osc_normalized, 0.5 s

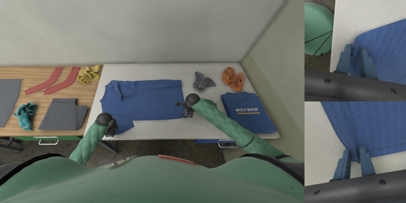R 525 -247 834, 0 0 -100, 100 0 0, 18. L 393 263 835, 0 0 -100, 100 0 0, 18. Base. Head 0 58. Camera 124 -1 1676, 53 0 -85, 0 -100 0

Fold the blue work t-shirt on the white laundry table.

[0.039, 0.002, 0.003, -0.008, 0.006, 0.000, 0.89, 0.037, -0.001, -0.005, 0.000, 0.000, 0.000, 0.88, 0.000, 0.000, 0.000, 0.000, 0.000]
